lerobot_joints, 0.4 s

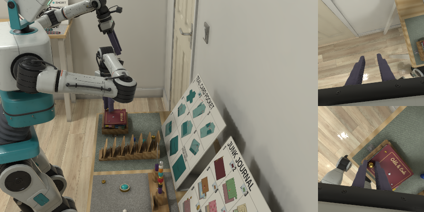R joints 77 18 -84 105 -102 95 67, 381 -18 63, 0 0 -100, 33 -94 0, 22. L joints 86 53 -65 103 -96 94 23, 527 238 229, 31 -14 -94, -42 -91 0, 36. Torso joints 340. Base. Camera -60 -1413 865, 39 79 -48, 90 -43 2
{"right_j1.pos": 76.7, "right_j2.pos": 17.6, "right_j3.pos": -83.7, "right_j4.pos": 105.4, "right_j5.pos": -101.5, "right_j6.pos": 95.5, "right_j7.pos": 67.3, "right_grip.pos": 17, "left_j1.pos": 86.3, "left_j2.pos": 52.5, "left_j3.pos": -65.1, "left_j4.pos": 102.8, "left_j5.pos": -95.9, "left_j6.pos": 93.5, "left_j7.pos": 23.3, "left_grip.pos": 28, "t1.pos": 340.2, "forward.pos": 0.0, "left.pos": 0.0, "turn_left.pos": 0.0}

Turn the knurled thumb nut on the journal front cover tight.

{"right_j1.pos": 79.4, "right_j2.pos": 17.7, "right_j3.pos": -86.5, "right_j4.pos": 105.4, "right_j5.pos": -99.7, "right_j6.pos": 93.0, "right_j7.pos": 16.5, "right_grip.pos": 17, "left_j1.pos": 86.2, "left_j2.pos": 52.5, "left_j3.pos": -65.1, "left_j4.pos": 102.8, "left_j5.pos": -95.9, "left_j6.pos": 93.5, "left_j7.pos": 23.3, "left_grip.pos": 28, "t1.pos": 340.2, "forward.pos": -0.1, "left.pos": 0.0, "turn_left.pos": 0.0}
